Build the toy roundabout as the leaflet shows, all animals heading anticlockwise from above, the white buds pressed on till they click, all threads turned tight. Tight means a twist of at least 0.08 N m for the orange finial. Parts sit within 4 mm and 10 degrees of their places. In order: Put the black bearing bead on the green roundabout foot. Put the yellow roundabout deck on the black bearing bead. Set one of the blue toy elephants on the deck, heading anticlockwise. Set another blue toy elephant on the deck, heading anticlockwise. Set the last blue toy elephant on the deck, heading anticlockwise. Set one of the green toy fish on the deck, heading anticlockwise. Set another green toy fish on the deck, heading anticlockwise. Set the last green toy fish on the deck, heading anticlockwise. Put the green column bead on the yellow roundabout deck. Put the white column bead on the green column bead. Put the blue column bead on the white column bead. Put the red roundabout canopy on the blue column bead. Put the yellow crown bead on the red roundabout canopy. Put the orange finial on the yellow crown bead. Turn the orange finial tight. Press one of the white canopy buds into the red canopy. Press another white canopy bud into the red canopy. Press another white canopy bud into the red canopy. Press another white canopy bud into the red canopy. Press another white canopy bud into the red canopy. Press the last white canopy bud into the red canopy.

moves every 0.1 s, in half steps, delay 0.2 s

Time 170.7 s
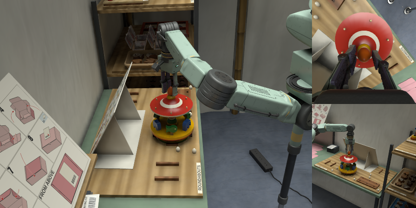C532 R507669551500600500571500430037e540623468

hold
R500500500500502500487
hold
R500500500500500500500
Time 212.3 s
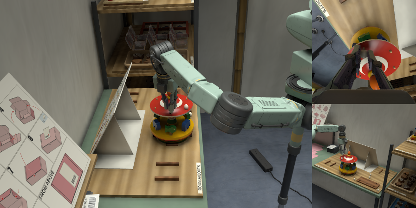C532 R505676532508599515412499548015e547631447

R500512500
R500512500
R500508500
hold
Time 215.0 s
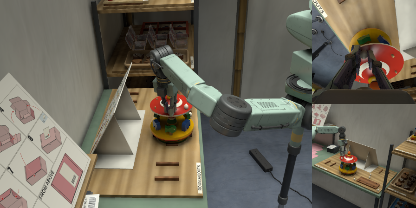C532 R505680532508599515413500548015e547632446

hold
hold
hold
hold
R499500502
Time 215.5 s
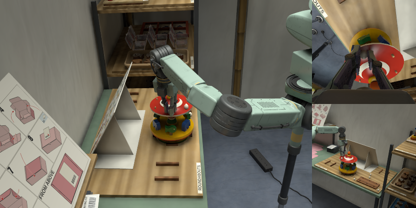C532 R505680532508599515413500548018e547632446

hold
hold
R501494498
R499476497
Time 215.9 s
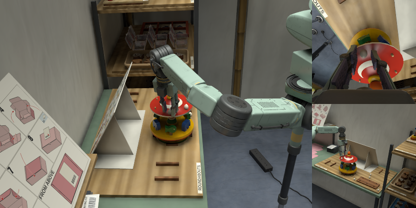C532 R505680532508599515413500548032e547632446

R508462502500498500500
R537464516496494500500
R566474533491492500500e497484514
R582480546491490500500e492488521
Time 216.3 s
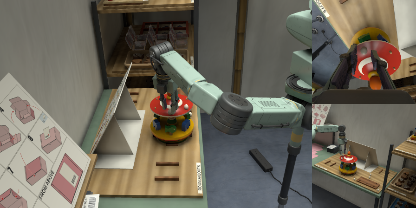C532 R506675532508599515412499548032e547630446

R588486548491488500500e491486527
R593488551490488502500e483492538
R591492555490488502500e478494549
R586502561488486501500e470498563
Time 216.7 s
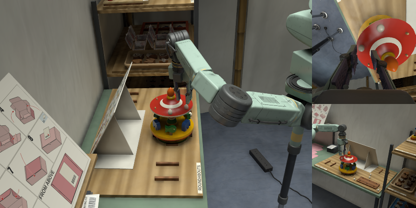C532 R522670541506599509409502541032e546626451

R574516566488484501500e472490578
R549538572487484503500e466508590
R524558572487484503500e463522596
R496572570490486502500e471524588
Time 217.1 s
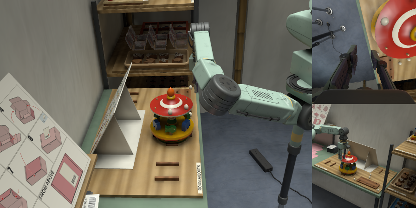C532 R541671554504600501405503531032e541624464

R478578563490486502500e479522577
R469580558491486504500e484526572
R462582557493488505500
R461582556493490505500
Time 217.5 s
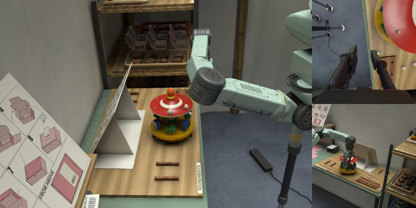C532 R542686570502600492402504519032e534629484

R463576551494490504500
R470564543494490504500
R476546530496492504500
R484528519
